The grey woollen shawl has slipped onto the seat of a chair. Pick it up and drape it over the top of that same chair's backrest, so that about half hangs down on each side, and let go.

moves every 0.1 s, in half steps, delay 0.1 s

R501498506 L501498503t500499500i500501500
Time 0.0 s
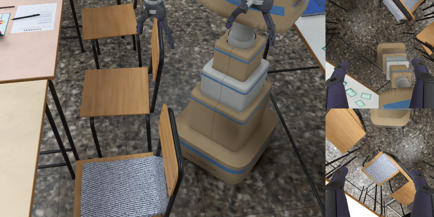C548 R488689499500600500579500439126t500426646i500574647e505620554 L563662469500600500421500561126t500575646i500426647e614594494

R500498507 L494508498502498504500t500488500i500512500
R497498508 L482526490504494508500
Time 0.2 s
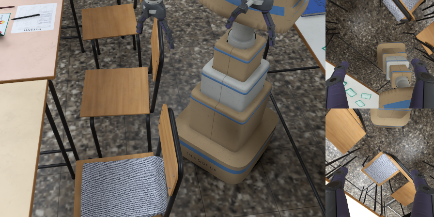C548 R488688499500600500579500439126t500426646i500574647e505620554 L562662468500600500421500561126t500573646i500427647e614594495

R492496512e490494508 L470548479507490515500t500490500i500511500
R487494515e486486513 L458566469511488520500t500493500i500511500
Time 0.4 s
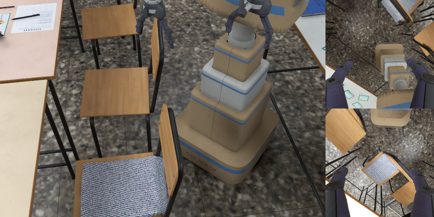C548 R488688499500600500580500439126t500426646i500574647e505620554 L560666467497600502419496559109t500563646i500437647e615596492

R482492519e481486516 L452578464515486525500t500494500i500511500
R480492522e481486516 L449586462515486527500t500495500i500511500
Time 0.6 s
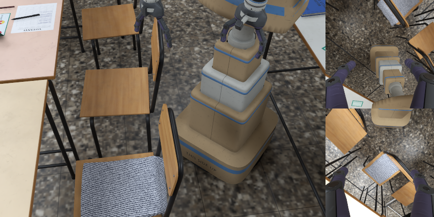C548 R486688501500600500580500439126t500426646i500574647e503618556 L555674463490599506417488555099t500559647i500443647e615601485

R478492524e480488518 L449588462514484529500t500494500i500511500
R476490525 L449590462513484531500t500493500i500511500
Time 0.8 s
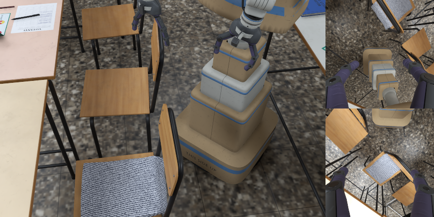C548 R484687502500600500579500439126t500426646i500574647e501616558 L549683459480597511416477550089t500556646i500450647e616608477

R476490525 L449592465512482532500t500492500i500511500
R476490525 L451596466512482532500t500492500i500511500
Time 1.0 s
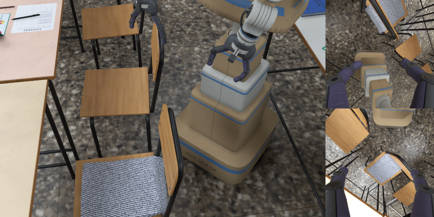C548 R481686504500600500579500439126t500426646i500574647e499614560 L544692455470594514416466543078t500551646i500457647e617616470

R478492524 L454596468512482532500t500492500i500505500
R481494521 L457592470510480534500t500492500i500505500
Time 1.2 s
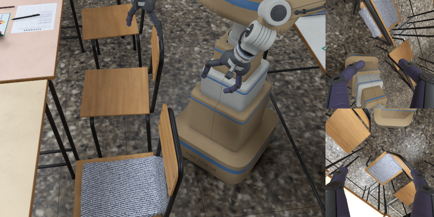C548 R479686506500600500580500439126t500426646i500574647e497613562 L538702452459590516418456536067t500546647i500463647e619626465

R486494517 L462592474509480536500t500492500
R491496513 L465590476509480536500t500500499
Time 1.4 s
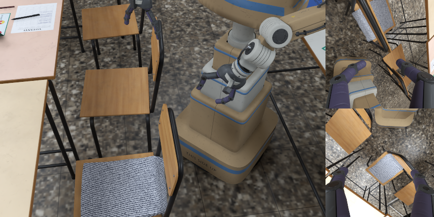C548 R477685508500600500579500439126t500426646i500574647e495613563 L534712449448584517421445529060t500541647i500464647e621635461

R496496509 L469584481508480535500t500493499i500513498
L471586485508478535500t500496500i500501500
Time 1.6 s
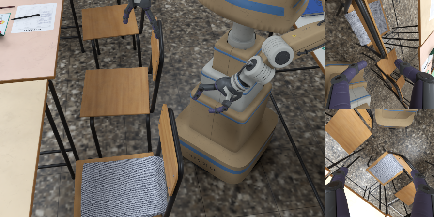C548 R476685509500600500579500439126t500426646i500574647e495612564 L530721446438577516426436522057t500540646i500466647e623645458

L476580488507478536500t500491499i500509498
L480576491505478535500t500499500i500494500
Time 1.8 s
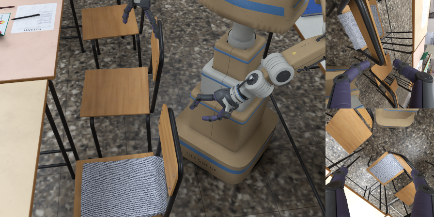C548 R476685509500600500580500439126t500426646i500574647e495612564 L527729445428569513433427514047t500535646i500471646e625656458

L486574495503478534500
L491570499503476534500
